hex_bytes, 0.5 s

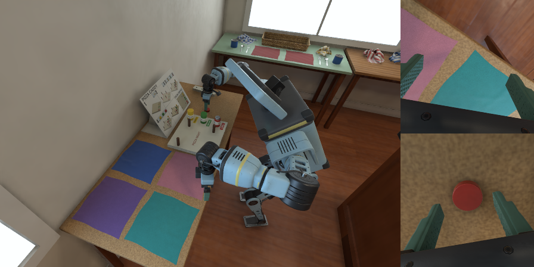R 76 906 1235, 1 100 -1, -27 0 -96, 66. L 45 776 485, 0 100 0, 4 0 -100, 110. Base. Camera 1749, 2 69 72, 100 -3 0

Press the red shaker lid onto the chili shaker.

7FC7FA96580080080066D800800800800800800000800800800
